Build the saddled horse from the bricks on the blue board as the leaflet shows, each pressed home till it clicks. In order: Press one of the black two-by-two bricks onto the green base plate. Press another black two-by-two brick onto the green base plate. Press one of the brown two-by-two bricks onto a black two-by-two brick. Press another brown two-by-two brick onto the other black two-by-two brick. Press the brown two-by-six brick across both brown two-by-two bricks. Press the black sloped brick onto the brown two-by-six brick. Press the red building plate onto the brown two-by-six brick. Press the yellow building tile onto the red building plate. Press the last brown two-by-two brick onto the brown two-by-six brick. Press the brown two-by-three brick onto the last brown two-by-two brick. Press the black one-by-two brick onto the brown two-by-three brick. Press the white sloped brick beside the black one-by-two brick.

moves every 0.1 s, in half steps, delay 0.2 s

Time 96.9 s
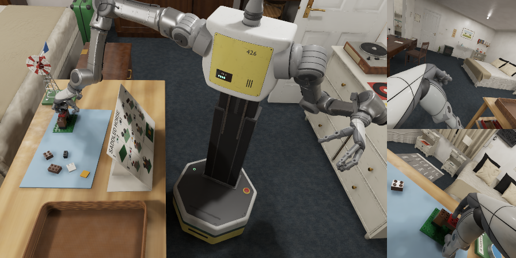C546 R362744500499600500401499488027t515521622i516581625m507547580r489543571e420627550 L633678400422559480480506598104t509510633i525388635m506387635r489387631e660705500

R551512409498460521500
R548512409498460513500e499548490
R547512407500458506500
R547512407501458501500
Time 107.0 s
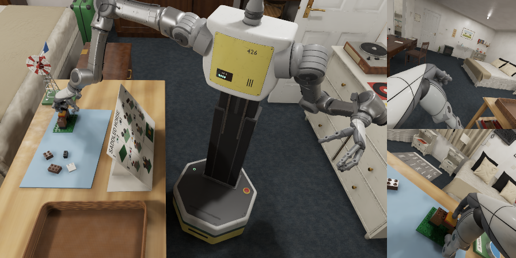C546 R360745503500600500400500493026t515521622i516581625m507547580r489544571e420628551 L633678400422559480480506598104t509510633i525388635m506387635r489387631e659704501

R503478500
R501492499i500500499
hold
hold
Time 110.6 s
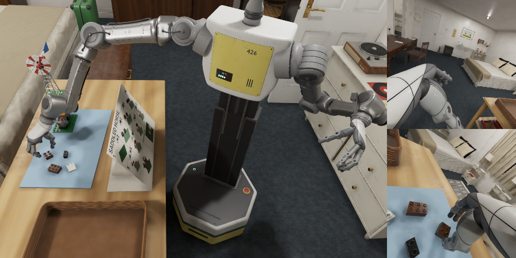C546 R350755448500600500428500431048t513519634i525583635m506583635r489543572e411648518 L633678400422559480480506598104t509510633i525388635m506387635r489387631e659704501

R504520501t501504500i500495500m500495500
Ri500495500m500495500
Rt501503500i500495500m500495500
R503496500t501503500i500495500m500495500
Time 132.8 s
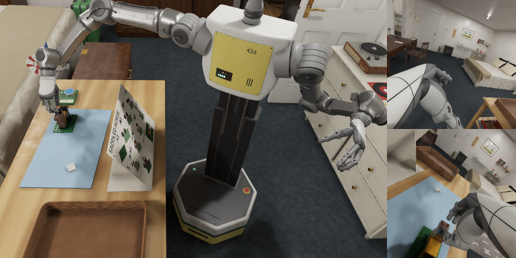C546 R355729492500600499500499400035t514525634i526576635m507576635r489544566e417630545 L633678400422559480480506598104t509510633i525388635m506387635r489387631e659704501

R539534409500544500500t500499500
R541534410500544500500
R542534406499544501500m500501500
R542534406499542501500
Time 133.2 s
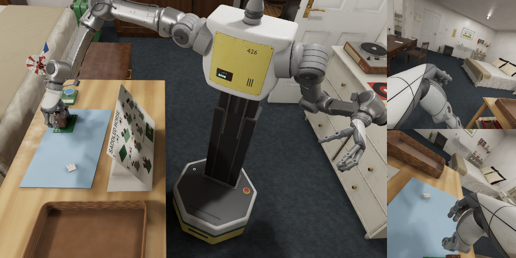C546 R364734473501600500468500405048t513518634i526583635m507582635r489543571e416627543 L633678400422559480480506598104t509510633i525388635m506387635r489387631e659704501

R544534407499542501500
R542534409500544503500
R541538410501544501500
R539544414500540500500
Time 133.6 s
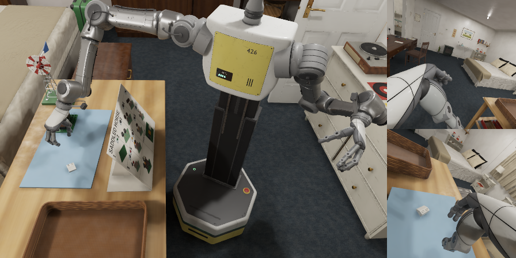C546 R373742452501600500439500421049t513518634i526583635m507583635r489543571e413635535 L633678400422559480480506598104t509510633i525388635m506387635r489387631e659704501

R531546437499528501500
R519544462500516503500
R509526483501508501500
hold
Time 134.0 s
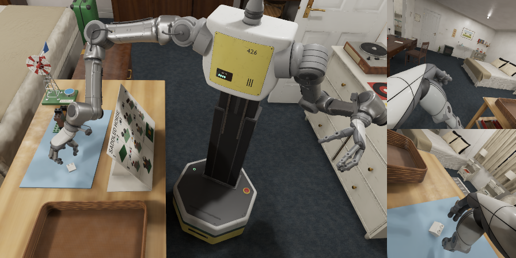C546 R381751435501600500419500442049t513518634i526583635m507583635r489543571e413652524 L633678399422559480480506598104t509510633i525388635m506387635r489387631e659704501

hold
hold
R503518500t500502500i500499500m500499500
R503536500t501505500i500496500m500496500
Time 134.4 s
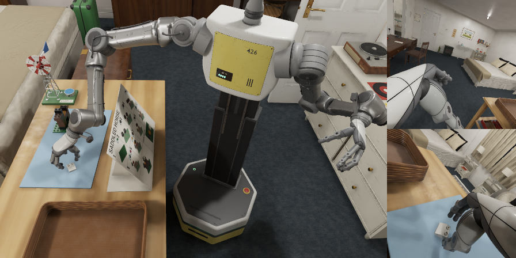C546 R382755433500600501417500445049t513518634i526583635m507583635r489543571e414656521 L633678400422559480480506598104t509510633i525388635m506387635r489387631e659704501

R501532501
R501520501t501504500i500496500m500496500
Rt501503500i500496500m500496500
R504500501t500503500i500496500m500496500
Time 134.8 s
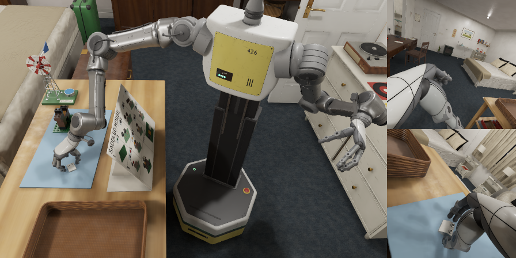C546 R382761433500600501417501445041t514522634i526580635m507580635r489543571e415661520 L633678399422559480480506598104t509510633i525388635m506387635r489387631e659704501

Rt500503500i500496500m500496500
Rt500503500i500496500m500496500
Rt501503500i500496500m500496500
Rt501503500i500496500m500496500
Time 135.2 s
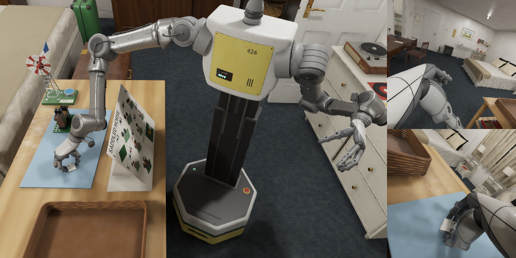C546 R382762433500600500417500445033t515526634i526575635m507575635r489543571e415662520 L633678400422559480480506598104t509510633i525388635m506387635r489387631e659704501

Rt500501500i500501500m501500500
R501492501t501513497i499495499m500495498r500500499
R500470506499502501500t502526492i498488497m499489496r500500497e491474508
R496446515497504503500t503534487i498483494m499484493e488456520
R482436545493510510500t503532488r500500497e495452547
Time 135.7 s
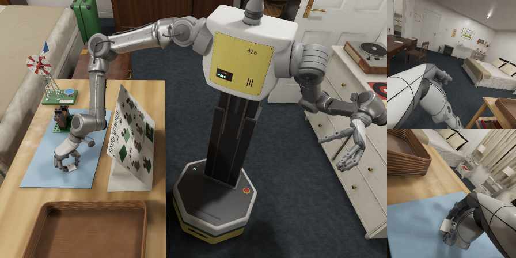C546 R382762433500600500417500445028t515528634i526573635m507573635r489543571e415662520 L633678400422559480480506598104t509510633i525388635m506387635r489387631e659704501

R472438575490518518500t503533488i498482494m499483493r500500497e503454567
R466448591488524522500t503533488r500500497e509460569
R462456596488524522500t503533487r500500497e510462562
R458460594493524515500t503533487r500501497e509452552
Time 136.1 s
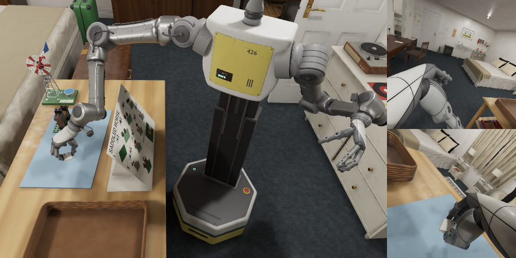C546 R377749442492600496413491452026t515530634i526571635m507572635r489543567e414652530 L633678399422559480480506598104t509510633i525388635m506387635r489387631e659704501

R456460593497526506500t503534487r500501497e504438535
R455458594502526493500t503533487
R455458594503524483500t503533487r500501498
R453458593506524477500t503533487
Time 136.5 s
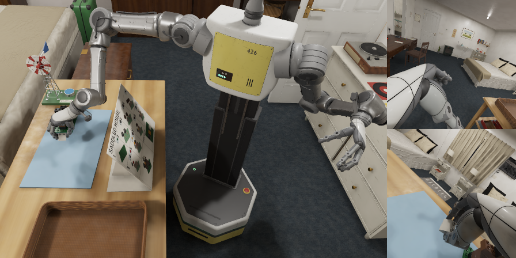C546 R368740463480598493407479470025t515529634i526571635m506571635r489544563e416641541 L633678400422559480480506598104t509510633i525388635m506387635r489387631e659704501

R453464590506526475500t503533487r500501499
R462484573505520482500t503533487r500502499
R475502552503514492500t503533487
R488508528t503533487
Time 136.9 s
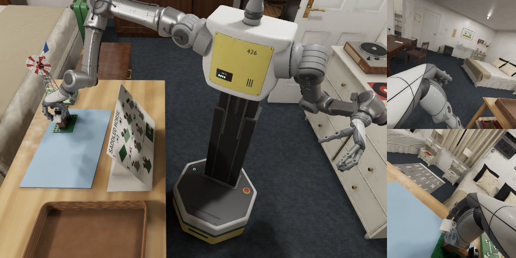C546 R358732483495600498401495488025t515530634i526571635m506571635r489545561e417622543 L633678400422559480480506598104t509510633i525388635m506387635r489387631e659704501

R498502510500502500500t503533487
Rt503533487
Rt503533487
Rt503533487
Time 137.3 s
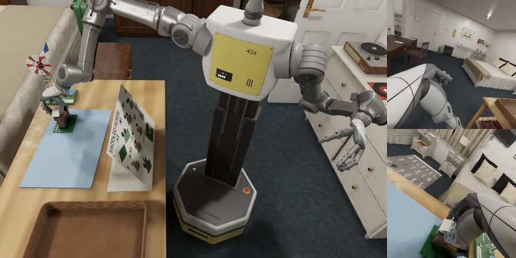C546 R354733491500600499400499494025t515530634i526571635m506571635r489547560e417620543 L633678400422559480480506598104t509510633i525388635m506387635r489387631e659704501

Rt503533487
Rt502533487
R501500501503500500500t502533487
R501500501503498500500t502533487
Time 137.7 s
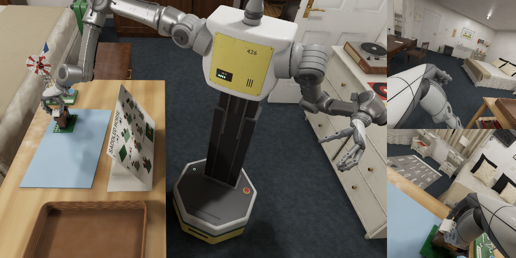C546 R354733491499600499400499494025t515530634i526571635m506571635r489547560e417620543 L633678400422559480480506598104t509510633i525388635m506387635r489387631e659704501

R501502501t502533487
R501506501t502533487
R503508503t502533487
R503506503t502533487
